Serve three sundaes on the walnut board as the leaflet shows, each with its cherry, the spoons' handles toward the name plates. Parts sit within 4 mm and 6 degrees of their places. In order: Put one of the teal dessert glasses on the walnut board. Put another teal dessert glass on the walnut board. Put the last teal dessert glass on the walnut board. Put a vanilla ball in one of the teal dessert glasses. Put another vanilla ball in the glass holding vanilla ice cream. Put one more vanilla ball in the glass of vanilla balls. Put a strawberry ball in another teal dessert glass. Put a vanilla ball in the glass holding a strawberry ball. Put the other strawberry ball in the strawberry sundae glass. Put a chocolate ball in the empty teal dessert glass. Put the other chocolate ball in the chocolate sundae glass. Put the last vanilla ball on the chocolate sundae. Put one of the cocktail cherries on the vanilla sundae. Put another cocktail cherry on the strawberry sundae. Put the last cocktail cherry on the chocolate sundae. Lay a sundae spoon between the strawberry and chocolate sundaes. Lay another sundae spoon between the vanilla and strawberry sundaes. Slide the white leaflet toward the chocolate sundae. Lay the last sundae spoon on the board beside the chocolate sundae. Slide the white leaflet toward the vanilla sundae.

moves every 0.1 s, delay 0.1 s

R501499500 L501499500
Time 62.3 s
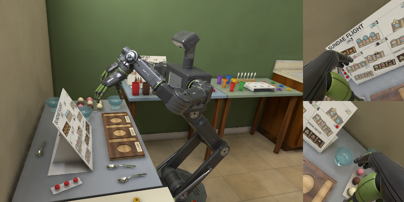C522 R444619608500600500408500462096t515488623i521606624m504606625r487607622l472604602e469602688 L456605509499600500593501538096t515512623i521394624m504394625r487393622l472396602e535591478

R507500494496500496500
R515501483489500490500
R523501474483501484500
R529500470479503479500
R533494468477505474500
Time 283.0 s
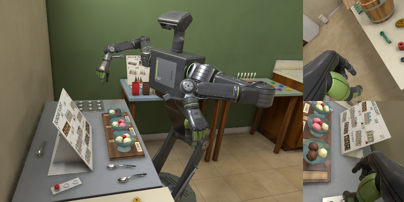C522 R430623621500600500477499403029t515516625i515577626m506543574r490540566l478539559e489563693 L548622448500600499465501594014t515473625i515433626m506456574r490460566l478461559e616573466

hold
hold
L498500499
hold
hold
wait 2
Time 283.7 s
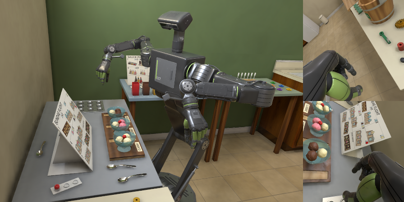C522 R430623621500600500477499403029t515516625i515577626m506543574r490540566l478539559e489563693 L548622448500600499465501594014t515473625i515433626m506456574r490460566l478461559e615573466

B499501496
B496503488
B493506477
B491509468
B489512459
B486515451
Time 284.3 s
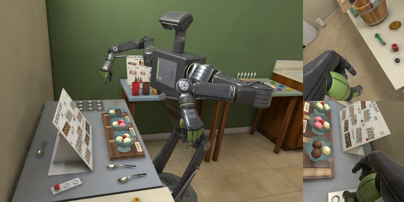C522 R435623628500600500471500404029t515516625i515577626m506543574r490540566l478539559e499563696 L543622448501600499471501596014t515473625i515433626m506456574r490460566l478461559e611573462

B483517443
B482518437
B481520431
B480522426
B478523422
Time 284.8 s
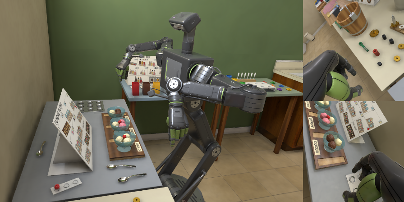C522 R461623648500600500451499413029t515516625i515577626m506543574r490540566l478539559e538563701 L527622449500600499492501600014t515473625i515433626m506456574r490460566l478461559e597573448

B478524419
B477524418
B477524418
B477524419
B479524421
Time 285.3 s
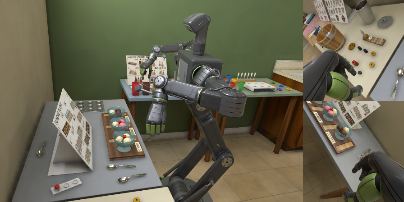C522 R497623665499600500429499429029t515516625i515577626m506543574r490540566l478539559e591563694 L508622455500600499519501598014t515473625i515433626m506456574r490460566l478461559e572573435

B479523424
B480521428
B481519433
B484517440
B485515447
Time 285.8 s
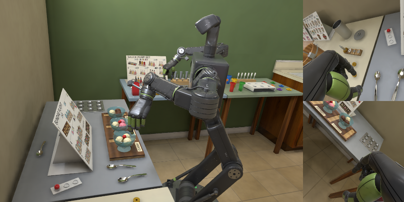C522 R543622671499600500411499454029t515516625i515577626m506543574r490540566l478539559e636563674 L489622468499600499548501588014t515473625i515433626m506456574r490460566l478461559e547572430

B487513456
B490510465
B493507474
B495505483
hold
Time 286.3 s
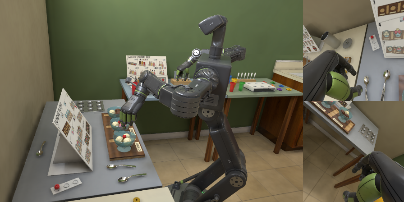C522 R566622669499600500405499468029t515516625i515577626m506543574r490540566l478539559e658563657 L482622477499600499561501579014t515473625i515433626m506456574r490460566l478461559e532572430

hold
hold
hold
hold
hold
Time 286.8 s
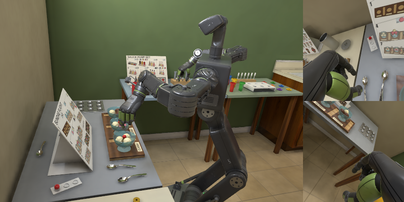C522 R567623669499600500405499469029t515516625i515577626m506543574r490540566l478539559e660563656 L481622478499600499562501578014t515473625i515433626m506456574r490460566l478461559e531573430

L489507492499504499500t500501500i500499500
L476515485498509498500
L466523479496513498500
L461527475495515498500
L458529472495516498500
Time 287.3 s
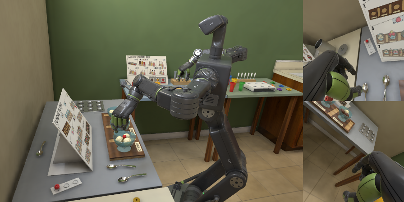C522 R567623669499600500405499469029t515516625i515577626m506543574r490540566l478539559e660563656 L472628472501600496571502571015t515474625i516432626m506456574r490460566l478461559e533574429

L457528471495517499500
L456529471495517499500
L457529472494517500500
L457528472494517500500
L457528472495517500500
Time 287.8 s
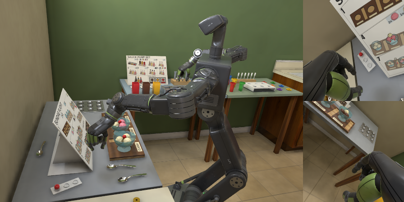C522 R567623669499600500405499469029t515516625i515577626m506543574r490540566l478539559e660563656 L450644457503599485589504546015t515474625i516432626m506456574r490460566l478461559e530574431

L458529472495517501500
Re500499500 L458529472494517502500e477509515
L459528473494517502500e476514518
L461527474495516501500
L467522478496513502500
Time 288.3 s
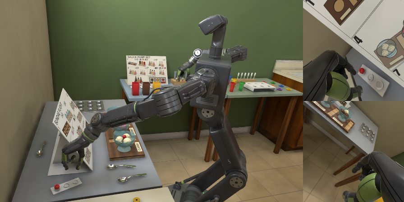C522 R567623669499600500405499469029t515516625i515577626m506543574r490540566l478539559e660563656 L427659441498597475598507517015t515474625i516432626m506456574r490460566l478461559e517577438

L475516483497510502500
L486507491498506502500
L494501497
hold
hold
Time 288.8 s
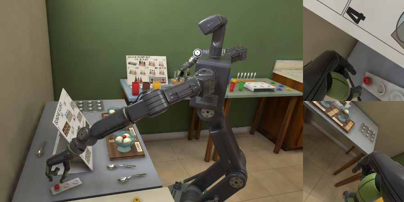C522 R567623669500600500405500469029t515516625i515577626m506543574r490540566l478539559e660563656 L416667434492596472600508501015t515474625i516432626m506456574r490460566l478461559e509582446

hold
hold
L500510501
L500521502
L500522502
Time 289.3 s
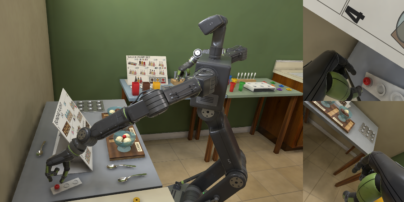C522 R567623669499600500405500469029t515516625i515577626m506543574r490540566l478539559e660563656 L416668434492596472600509501015t515474625i516432626m506456574r490460566l478461559e508583447

L499515500e498514506
L500507500
hold
hold
hold
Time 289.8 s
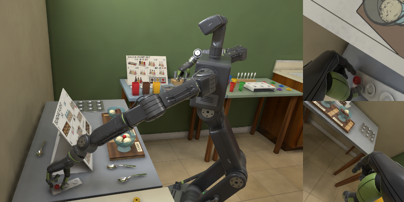C522 R567623669500600500405500469029t515516625i515577626m506543574r490540566l478539559e660563656 L416675435492596472600509501015t515474625i516432626m506456574r490460566l478461559e506588450

L500499500t501494500i500506500
L500498500
Lt500494500i500506500
Lt500495500i500506500
Lt500497499i500504499
Lt501496498i501505498m500500498r500499498l501500499
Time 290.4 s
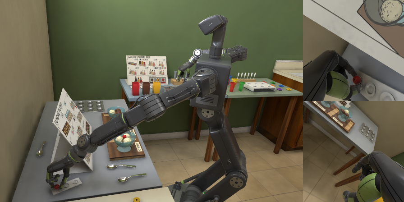C522 R567623669500600500405500469029t515516625i515577626m506543574r490540566l478539559e660563656 L416675435492596472600509501007t515469625i515437626m506456574r490460566l478461559e506588450

Lm500500497r500500497l501499498
Li500503499m500500497
Lt500496499m500500497r500500497l500500498
hold
hold
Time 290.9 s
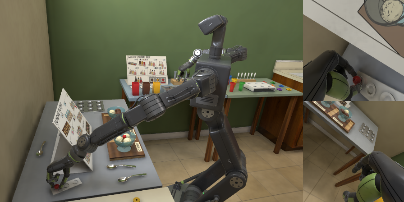C522 R567623669500600500405500469029t515516625i515577626m506543574r490540566l478539559e660563656 L416675435492596472600509501007t515469624i515438626m506456571r490460563l479460557e506588450

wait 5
L501498500
hold
L501499500
hold
L501498501
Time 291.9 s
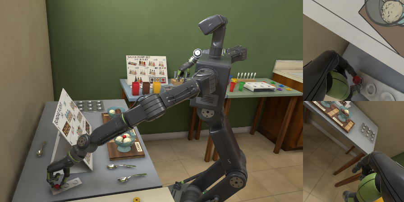C522 R567623669500600500405500469029t515516625i515577626m506543574r490540566l478539559e660563656 L416675435492596472600509501007t515469624i515438626m506456570r490460562l479461556e507588450

L501490501
L502481501
L511474506500499500500
L521469515
L534469524500498501500
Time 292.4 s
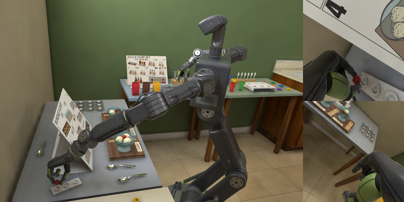C522 R567623669500600500405500469029t515516625i515577626m506543574r490540566l478539559e660563656 L418669436492596472600509501007t515469624i515438626m506456570r490460562l479461556e510584445

L543472531500498501500
L547474534500498502500
L547475535500497501500
L547477536500497501500
L546478538500498500500
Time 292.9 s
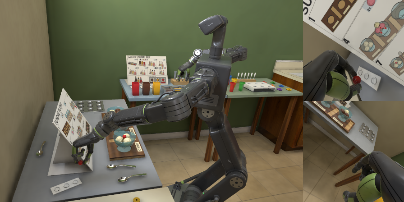C522 R567623669499600500405500469029t515516625i515577626m506543574r490540566l478539559e660563656 L439654451490595471599512505007t515469624i515438626m506456570r490460562l479461556e528578432

L543480541500498500500
L541482545500497500500
L538485548500497501500
L534488551500497501500
L530490555500497500500e459499523
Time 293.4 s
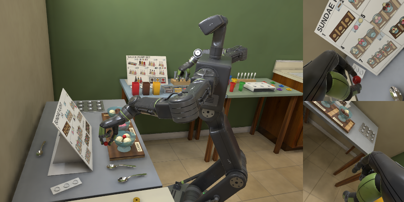C522 R567623669499600500405499469029t515516625i515577626m506543574r490540566l478539559e660563656 L459644471488595470598515510007t515469624i515438626m506456570r490460562l479461556e532577430

L526494557499497500500e448498534
L522496560499498500500e442499545
L519500562499498500500
L513501562500498500500e445500568
Re500501500 L510502563500497500500e450489578
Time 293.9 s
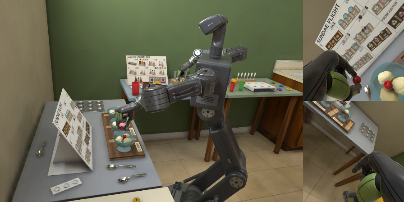C522 R567623669499600500405500469029t515516625i515577626m506543574r490540566l478539559e660563656 L474640505487594470597518515007t515469624i515438626m506456570r490460562l479461556e506578449

L504501563500497501500e460479585
L499501563499498502500e472486581
L495502561499498501500e484499572
L491504560500497501500
L486505559
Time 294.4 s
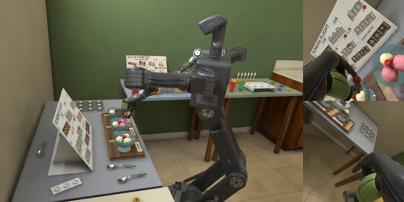C522 R567623669500600500405500469029t515516625i515577626m506543574r490540566l478539559e660563656 L474641539486594468596521519007t515469624i515438626m506456570r490460562l479461556e487573490

L482505558501498501500
L478505557501498502500
L475505556500498502500
L474505554500498502500
L475504552501499502500e518517549
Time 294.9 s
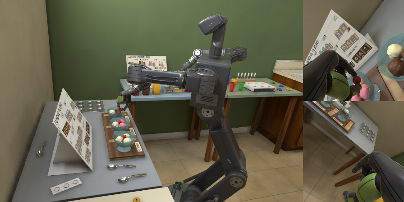C522 R567623669500600500405500469029t515516625i515577626m506543574r490540566l478539559e660563656 L465644567486593467595522523007t515469624i515438626m506456570r490460562l479461556e488578521

L479503543501499502500e519524541
L483503531e517524530
L490502515500500502500e511516517
hold
L499498498
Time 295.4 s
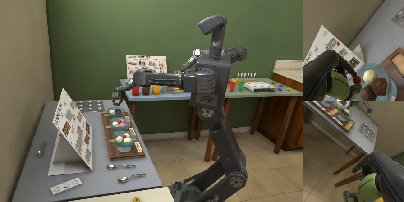C522 R567623669500600500405500469029t515516625i515577626m506543574r490540566l478539559e660563656 L454647591486593466593524527007t515469624i515438626m506456570r490460562l479461556e497587540

hold
L500501498501500500500
L500510496502501496500e499510496
L499520494503501493500e499518493
L499521494e501517496
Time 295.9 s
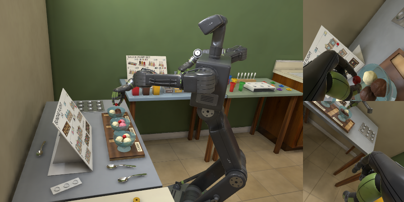C522 R567623669500600500405499469029t515516625i515577626m506543574r490540566l478539559e660563656 L454648591487594467594522526007t515469624i515438626m506456570r490460562l479461556e496589539

L500515496
L501507499
L501501499500500500500
L501499499
hold
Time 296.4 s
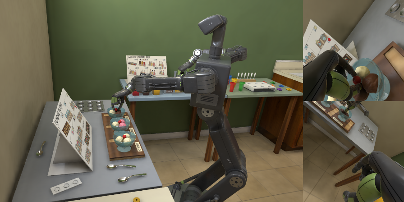C522 R567623669500600500405499469029t515516625i515577626m506543574r490540566l478539559e660563656 L454655589491595469595518526007t515469624i515438626m506456570r490460562l479461556e497594537

hold
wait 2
L500499497
hold
hold
L501499499
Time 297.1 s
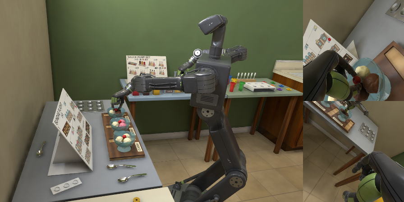C522 R567623669500600500405500469029t515516625i515577626m506543574r490540566l478539559e660563656 L454655589491595469595518526007t515469624i515438626m506456570r490460562l479461556e497594537

hold
Lt500499500i500502500
Lt500499500i500501500
Lt500502500i500498500
Lt500504500i500496500
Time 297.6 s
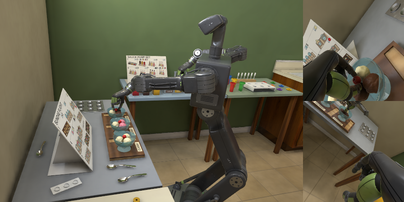C522 R567623669500600500405500469029t515516625i515577626m506543574r490540566l478539559e660563656 L454655589491595469595518526007t515469624i515438626m506456570r490460562l479461556e497594537

hold
hold
Lt500502500i499497500
Li499497500
Lt500502500i499497500
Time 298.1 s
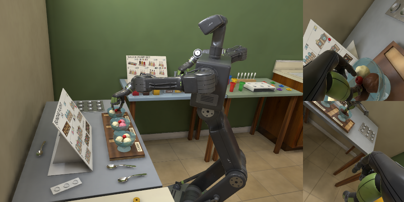C522 R567623669499600500405499469029t515516625i515577626m506543574r490540566l478539559e660563656 L454655589491595469595518526012t515473624i515435625m506456570r490460562l479461556e497594537

hold
L501496498
L501490498i500501500
L501482497t500499500i501500500m500500501r500500501l500500501
L501475495m500500502r500500502l500500502
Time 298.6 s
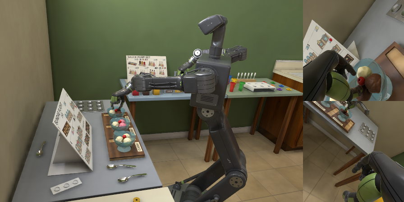C522 R567623669500600500405500469029t515516625i515577626m506543574r490540566l478539559e660563656 L454653589491595469595518527015t515474624i515433626m506456570r490460562l479461556e496593537

L504472486m500501503
L508475473m500500502r500500502l500500502e485477475
L510480467i499500500m500500502r500500502e485471470
L509484469m500500502e489476474
L506490479e494487483
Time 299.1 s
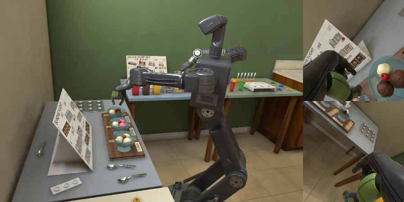C522 R567623669500600500405500469029t515516625i515577626m506543574r490540566l478539559e660563656 L457641578490595469595519526013t515473624i515433626m506457573r490460565l478461559e490582526

L503495491i500501500
hold
hold
hold
Lt500501500i500498500
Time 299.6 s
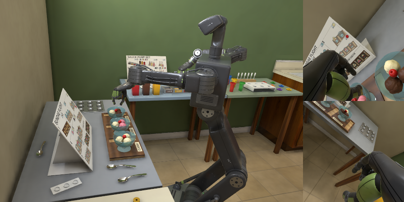C522 R567623669500600500405499469029t515516625i515577626m506543574r490540566l478539559e660563656 L458639575490595469595518526013t515473624i515433626m506457574r490460565l478461559e488579521

Lt499509502i499489502
L501499498t499523502i499475501
Lt500533500i500468498
Lt501530497i501474496
hold
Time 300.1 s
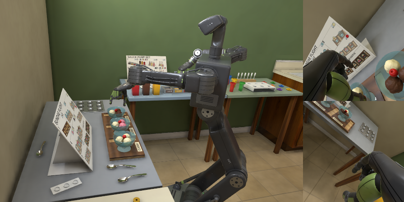C522 R567623669500600500405500469029t515516625i515577626m506543574r490540566l478539559e660563656 L458639575491595469595518526055t515500626i515404626m506457574r490460565l478461559e488579521

hold
hold
hold
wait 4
L506499483502495500500t500498501i500503501e497492488
Re501500500 L511499465505490500500t500488502i500518498e494487475
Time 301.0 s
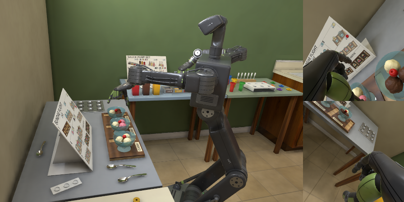C522 R567623669500600500405500469029t515516625i515577626m506543574r490540566l478539559e660563656 L458639575490595469595518526072t515512623i515395624m506457574r490460565l478461559e488579521

L515498449507485500500t500489501i500517497e494478463
L518498441507482501500t500487501i500514492e496470461
L520498437507481501500t500492500i501512485e500464461
L521498437508480501500i501511487e502476454
L521497437508480502500t500499497i501510492e504490447
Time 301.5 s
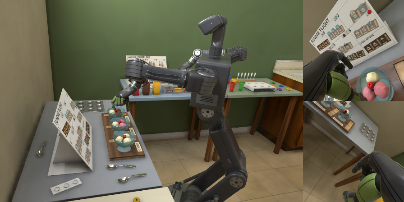C522 R567623669500600500405500469029t515516625i515577626m506543574r490540566l478539559e660564656 L466639550496598479584515552044t515496626i516418616m506457574r490460565l478461559e486566503

L522499436507480503500t500495493i501509498e507499444
L521500436507480503500t501489485i501505500e512501442
L521499437507480504500t500489484i500505500
L522499437506480505500t500491488i500503500
L522500437505480505500t500491495
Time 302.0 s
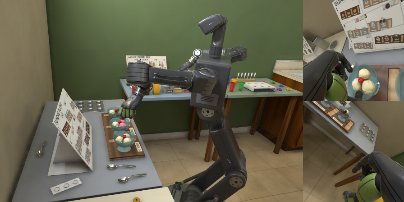C522 R567623669499600500405499469029t515516625i515577626m506543574r490540566l478539559e660563656 L478639518495600492560510580026t516485611i517431608m506457574r490460565l478461559e492564473

L522506439505479506500
L521513442506477507500t501497500
L519525450505476508500t501499500
L515537460504476508500t501497500
L511548472504476508500
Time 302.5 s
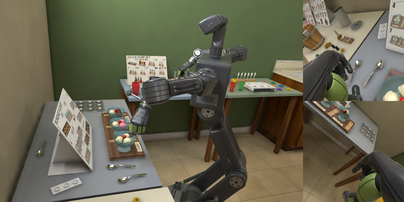C522 R567623669499600500405499469029t515516625i515577626m506543574r490540566l478539559e660563656 L489645487484599498522505597017t517477607i517433608m506457574r490460565l478461559e510571444

L507553482503478508500t500499499i501502499m500500499r500500499l501500499
L504548491502483507500t500498500i500501500m500499500r500500501l501500500
L502538496501487505500t500499499i500502499m500500499r499500500
L501521499500493503500i500501500m500500498r500500498l500500499
Lt500499500i500499500m500500501r500500501l500500501
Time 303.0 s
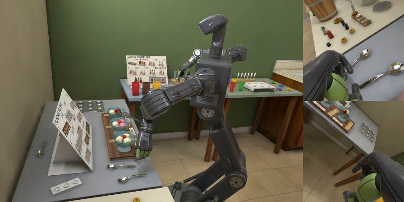C522 R567623669499600500405499469029t515516625i515577626m506543574r490540566l478539559e660563656 L492670478472596495487501599013t517473606i517434607m506456574r490460566l479461559e509583446

Lr500500501l500500501
hold
hold
hold
L499500500
L499500501
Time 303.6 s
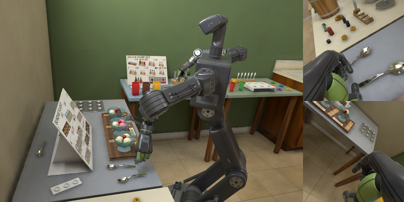C522 R567623669499600500405499469029t515516625i515577626m506543574r490540566l478539559e660563656 L492671478471596495485501599012t517472606i517433607m506456574r490460566l479461560e508584447

hold
hold
hold
L497508499501500500500
L494517499e500512502
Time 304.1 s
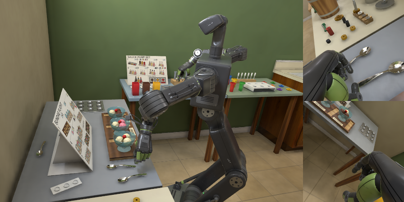C522 R567623669499600500405499469029t515516625i515577626m506543574r490540566l478539559e660563656 L492672478471596495485501599012t517472606i517433607m506456574r490460566l479461560e508584447

L493521499
L494520499
L495515500
L497510500
L498504500
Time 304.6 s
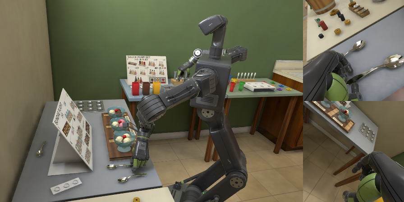C522 R567623669499600500405499469029t515516625i515577626m506543574r490540566l478539559e660564656 L489682478471596495485500599012t517472606i517433607m506456574r490460566l479461560e507589450

L500501499
L500500499
Lt500501501
Lt500496501i500504501
hold
Lt500496500i500505500
Lt500497500i501506500
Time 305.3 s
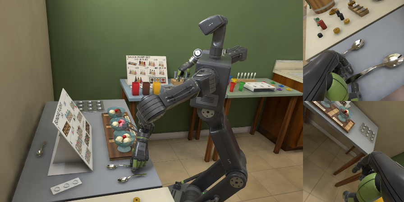C522 R567623669499600500405499469029t515516625i515577626m506543574r490540566l478539559e660564656 L488682478471596496485500599009t517470607i518436608m506456574r490460566l479461560e506589450

hold
Lt500498500i501505500
Lt500498500i501505500
Lt500497500i500503500
Lt500500499i500502499m500500499
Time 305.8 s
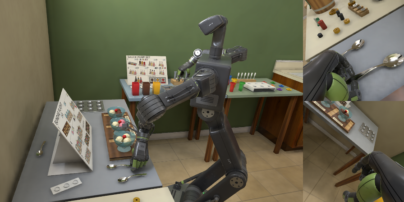C522 R567623669499600500405499469029t515516625i515577626m506543574r490540566l478539559e660564656 L488682478471596496485500599002t518467607i519443608m506456574r490460566l479461560e506589450

Lt500498498i500503497m500500497r500500498l500500498
Lr500500497
Lt500496498i500504498m500500497r500500497l500500497
Lt500497499i501504499m500500497r500500497
Lm500500497r500499498l501499498
